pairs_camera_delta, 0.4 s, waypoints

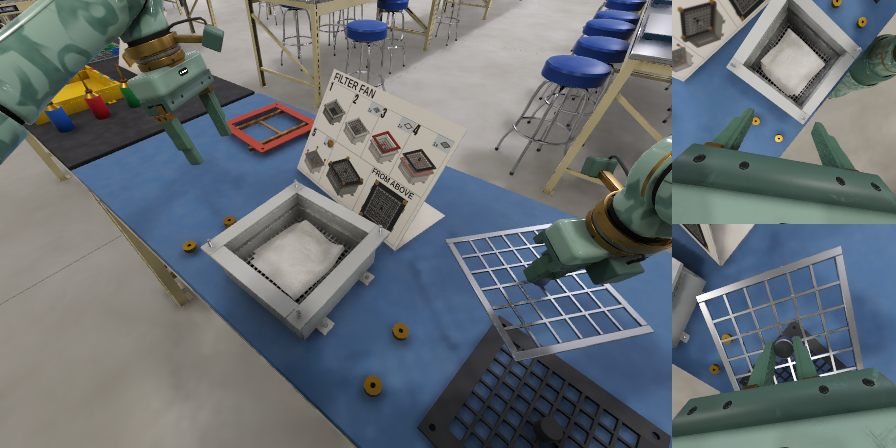R 303 69 428, -3 50 87, 99 -8 8, 25. L -210 -136 491, 25 72 65, -24 70 -68, 81. Base. Head 0 46. Camera 551, 0 -69 -72

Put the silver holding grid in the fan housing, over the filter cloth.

R: position x=-145 y=-17 z=+16 rotation rx=-0.1 ry=-12.8 rz=-13.0 grip=-25 | L: position x=+0 y=+0 z=+0 | base forward=+0 left=+0 turn_left=+0.0
